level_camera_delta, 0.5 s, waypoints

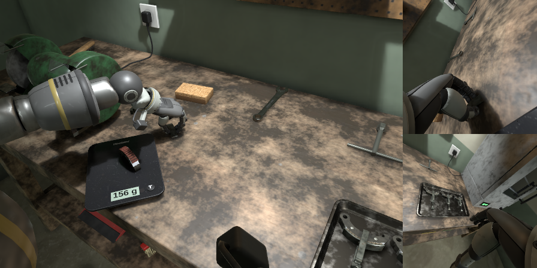R 114 282 36, 0 100 0, 98 0 19, 81, tips 13 -10 103, 18 89 104, 3 90 105, -11 90 102, -24 88 86. L -103 482 618, -9 97 24, -93 0 -36, 14, tips 12 -25 105, 20 -51 106, 5 -52 105, -8 -34 55, -18 -33 50. Camera 497, -3 63 78, 100 5 0

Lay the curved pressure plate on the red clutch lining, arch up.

R500500500 L500469500500500500486t500495498i499501499m500502499r500500497l500499497
